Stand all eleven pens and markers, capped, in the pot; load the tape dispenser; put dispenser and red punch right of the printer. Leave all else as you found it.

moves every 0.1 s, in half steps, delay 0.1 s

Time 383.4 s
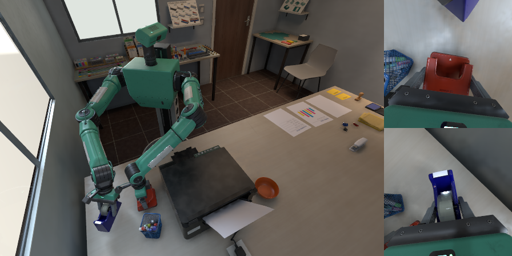C542 R396712335495592460401500513051e354645438 L433718360500600500469500595100e499622414

R499536502497500500500 L500520503499500502510
R499524504 L499508504
R499516504500500500520
R500508503
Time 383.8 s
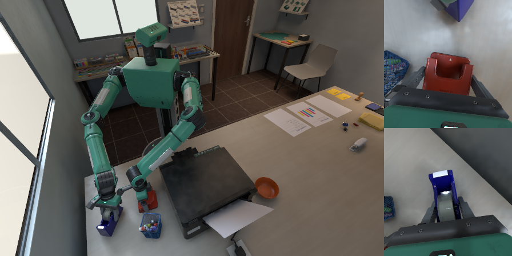C542 R396721334494591460401500513052e358650439 L433722360500600500469500595110e499625414

hold
hold
hold
hold
hold
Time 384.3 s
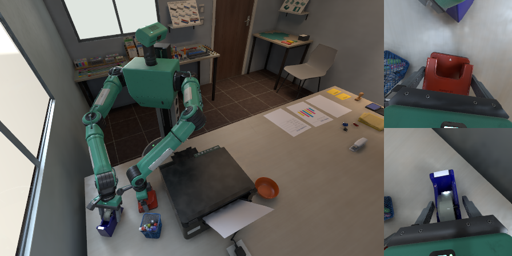C542 R396722334495591460401500513071e360651439 L433722360500600500469500595110e499626414

hold
hold
R496496507 L496496502
hold
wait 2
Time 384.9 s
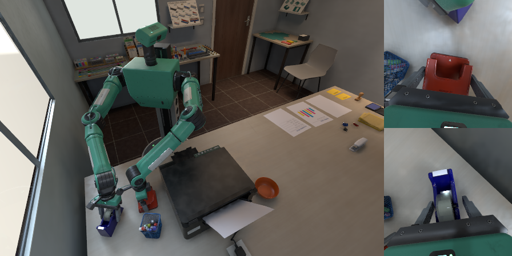C542 R396722335494591460401500513071e358651439 L433722360500600500469500595110e498626414

R500470503 L500470503
R500442503 L500440503
R499422504 L500420503
R498416506 L503412505
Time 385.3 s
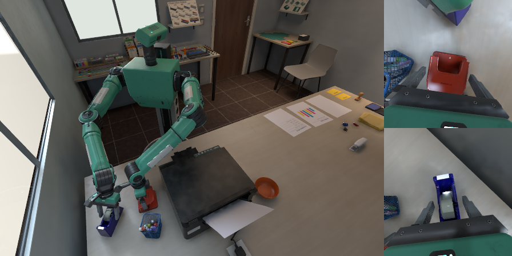C542 R396711334495591460401500513071e355645438 L433711360500600499469500595110e501619414

R494414513 L511402515
R489414522 L522392524
R474412546 L532386533
R461414570 L540392540
